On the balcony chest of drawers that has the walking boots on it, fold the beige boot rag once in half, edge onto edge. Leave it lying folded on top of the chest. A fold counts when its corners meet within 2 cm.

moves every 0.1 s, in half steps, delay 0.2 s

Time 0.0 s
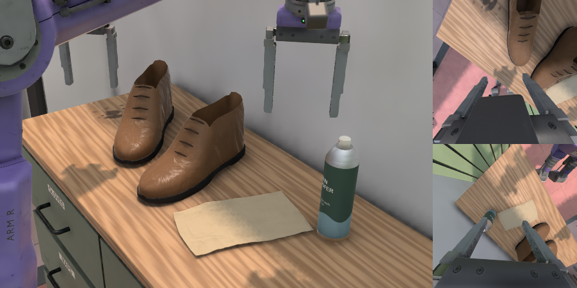C529 R532590430500600500401500515080e452541365 L440613506500600500599500485080e389572420

hold
R501500506500506500500
R502502514500516500500
R503506525500528500500
R505512536500542500492
R504520541500552500500
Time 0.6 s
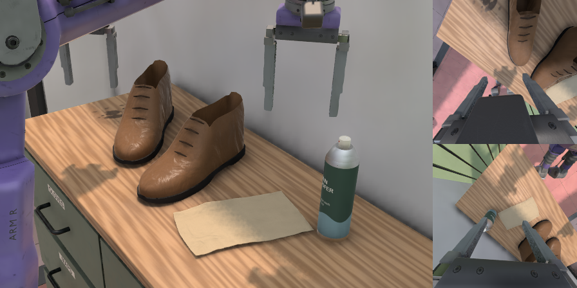C529 R532591432500600500403500523080e453541365 L440613505500600500599500485080e389572420

R504528544500556500484
R504534541500558500500
R505540536500560500491
R504542534501560498500
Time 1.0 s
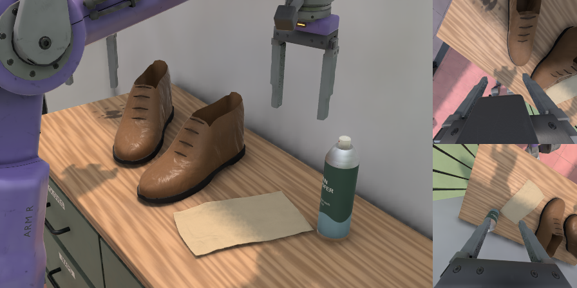C529 R533596441500600500419500559064e457543370 L440613505500600500599500485080e389572420

R504544531501560498491
R504544528500560500500
R503546525500560500491
R502548524500560500500
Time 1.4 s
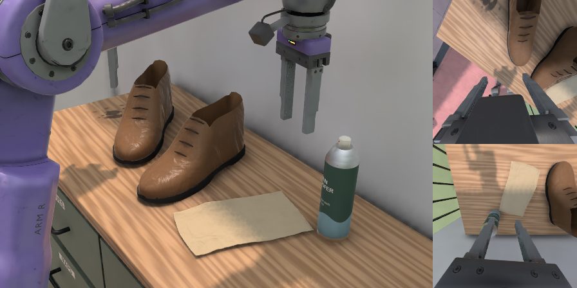C529 R533606448500600500455500589046e460544374 L440613505500600500599500485080e389572420

R501548521502560501493
R502550520502560501500
R502550520500560500494
R502550517500560500500
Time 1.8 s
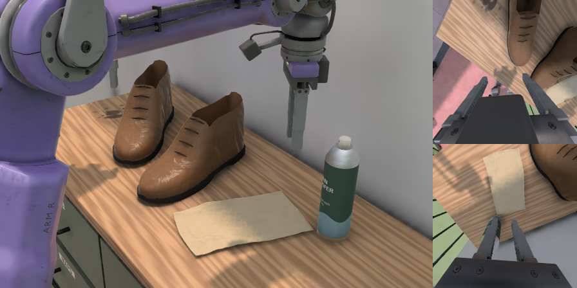C529 R534616453500600500499500600030e462546377 L440613506500600500599500485080e389572420

R502552514501562498500
R502552514501562498500
R501552511500560500500
R501552508500560500500
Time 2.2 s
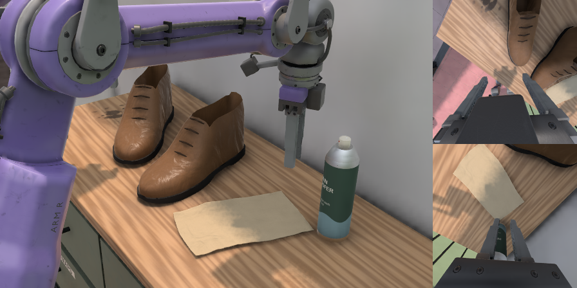C529 R534628457500600500545500589024e465548380 L440613506500600500599500485080e389572420

R501552508500560500500
R499550507500556500500
R499544504500550500500
R500534503500538500500
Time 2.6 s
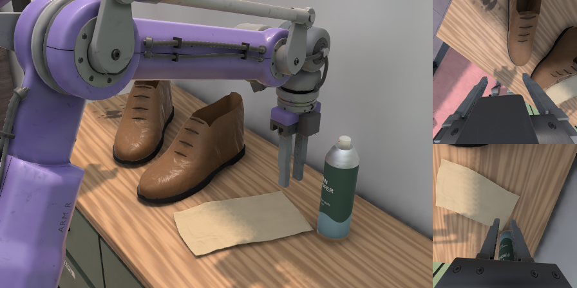C529 R535640459500600500580500560024e467550384 L440613506500600500599500485080e389572420

R502524501500526500500
R500512500500514500500
R498504499500506500500
hold
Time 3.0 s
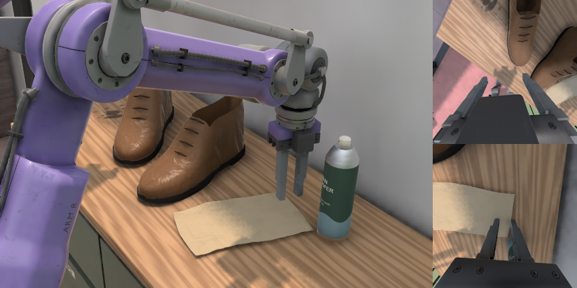C529 R535647460500600500593500537024e469552386 L440613506500600500599500485080e389572420

hold
R502502501
R503514502
R503526502502498501500
R503528502
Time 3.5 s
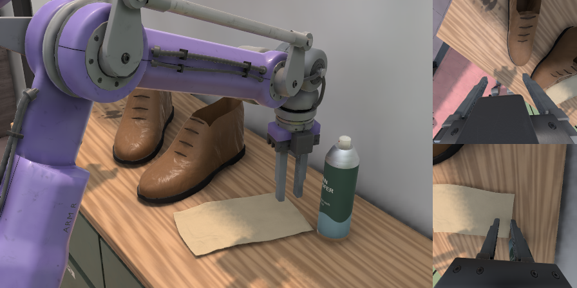C529 R534647460500600500593500536024e469552386 L440613506500600500599500485080e389572420

R502526501
R500518500
R500510500
hold
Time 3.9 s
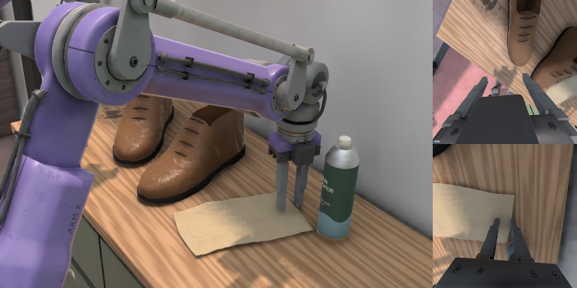C529 R535653460500600500593500537024e471554388 L440613506500600500599500485080e389572420

hold
hold
R500502500
R500504500498502499500
R500504500
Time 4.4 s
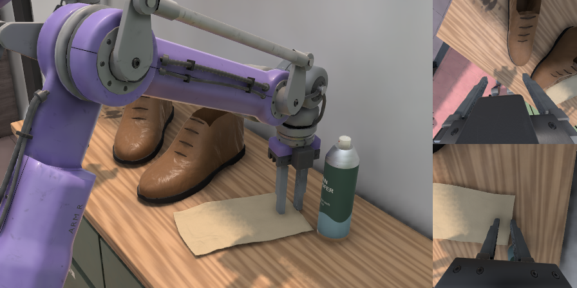C529 R535654460500600500593500537024e471554388 L440613506500600500599500485080e389572420

R500504500
hold
R500504500
R500504500500500500491
hold
R498504499500500500490
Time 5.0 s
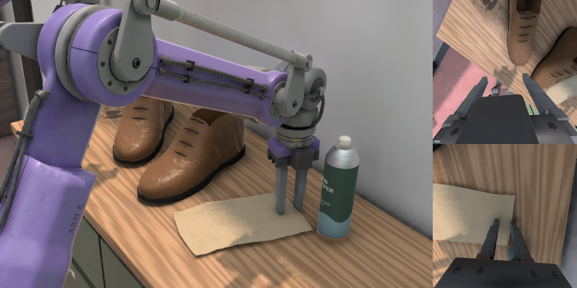C529 R535655460500600500593500536024e471554389 L440613505500600500599500485080e389572420

R498506499500500500495
R497504500499500502493
R497504500
R498506499500500500495
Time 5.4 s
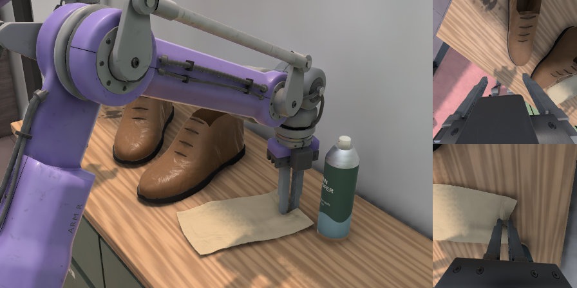C529 R535655460501600500593499536011e471554388 L440613505500600500599500485080e389572420

hold
R497504500
R497504500
hold
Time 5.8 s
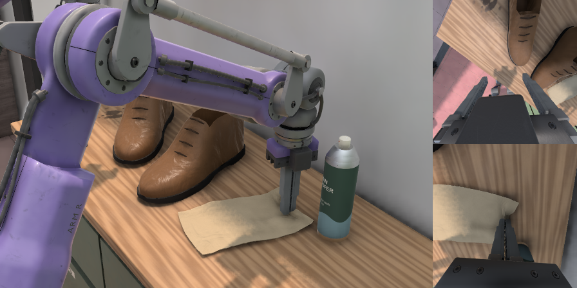C529 R534655460500600500593500536002e471554388 L440613505500600500599500485080e389572420

hold
R496490499501500496500
R494472498506500489500
R488454496509500482500
R481442492508500476500
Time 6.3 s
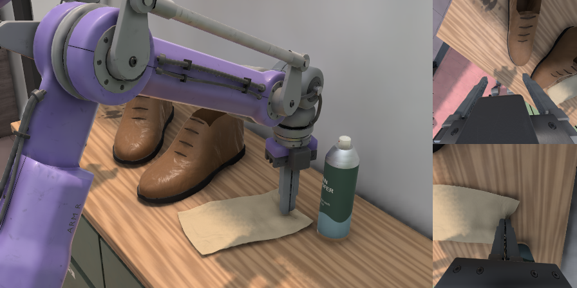C529 R534654460502600500593498536001e470553388 L440613506500600500599500485080e389572420

R469444488509500472500
R457452484511500470500
R443470479513500470500
R436492475513500470500
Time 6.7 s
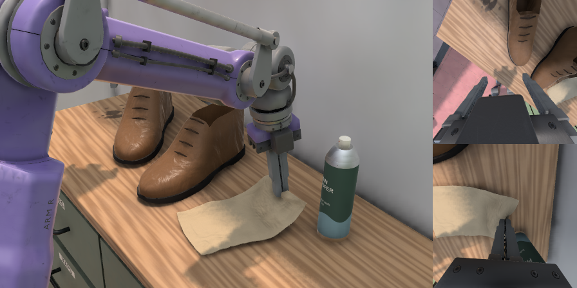C529 R530643458519598507591480535001e459545377 L440613506500600500599500485080e389572420

R434510474511500470500
R436522475511500470500
R437532477511500470500
R439536478512500471500
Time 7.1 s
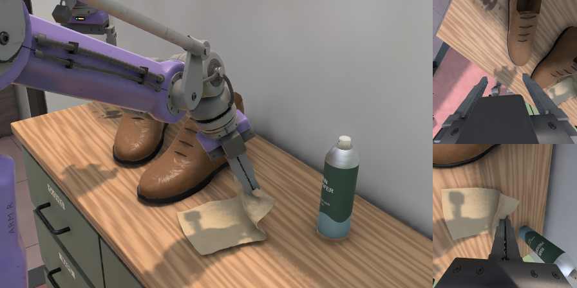C529 R516640453541590516584456532001e446540361 L440613505500600500599500485080e389572420

R446534481511500473500
R455532483508500476500
R467526487506500482500
R479518491503500490500
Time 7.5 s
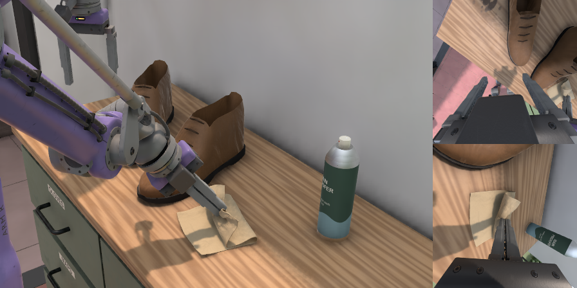C529 R503647448560577523572436527001e444539356 L440613505500600500599500485080e389572420

R488510496501500496500
hold
R500500500
hold
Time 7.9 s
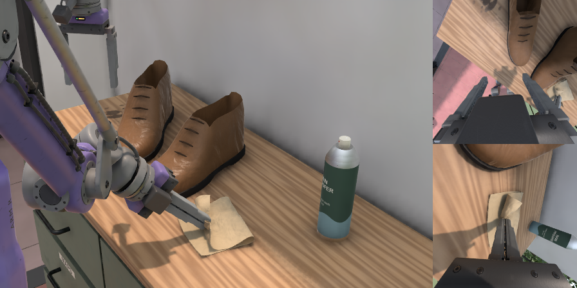C529 R497651445567570526565428525001e445539360 L440613506500600500599500485080e389572420

hold
R500498500500500500511
R500496500500500500521
R498494499
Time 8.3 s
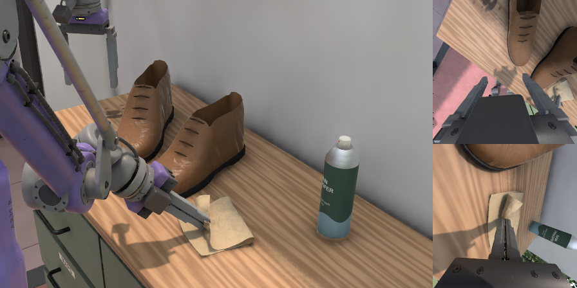C529 R497651445567570526565428525001e445539359 L440613506500600500599500485080e389572420

R496490499500500500514
R490486497
R481482492498498499512
R470474487492492497500
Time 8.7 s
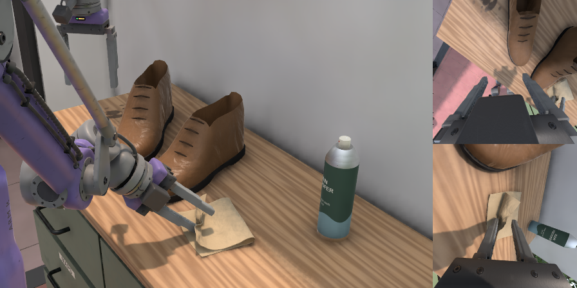C529 R496649445567570526565428525030e445539358 L440613506500600500599500485080e389572420

R461464485488488496514
R458452485486486495500
R461446485486486495515
R469450488488488496500
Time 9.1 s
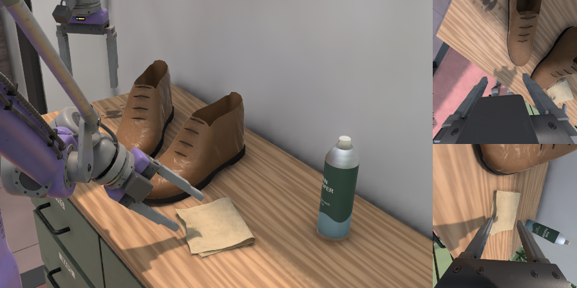C529 R489642442567570526561429534056e444538348 L440613506500600500599500485080e389572420

R479456491491490495510
R486470495494494498500
R491482498496496499500
hold
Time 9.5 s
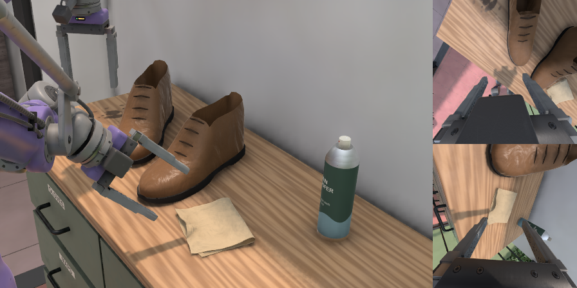C529 R483632440567570526556430545080e446539335 L440613505500600500599500485080e389572420

hold
hold
hold
hold
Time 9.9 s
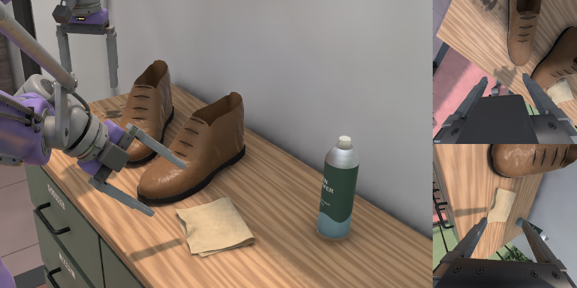C529 R482630440567570525555431547080e447540333 L440613506500600500599500485080e389572420

hold
hold
hold
hold
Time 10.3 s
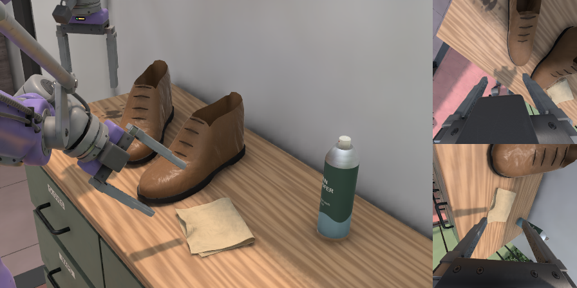C529 R482630440567570525555431546080e447540333 L440613506500600500599500485080e389572420

hold
hold
hold
hold
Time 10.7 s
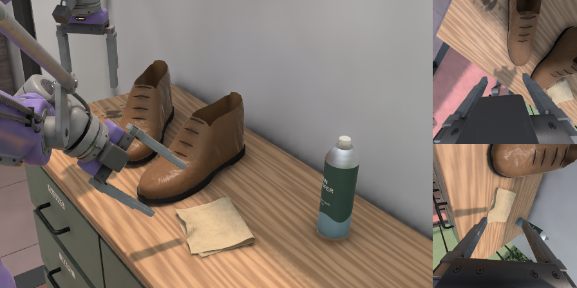C529 R482630440567570525555431546080e447540333 L440613506500600500599500485080e389572420

done
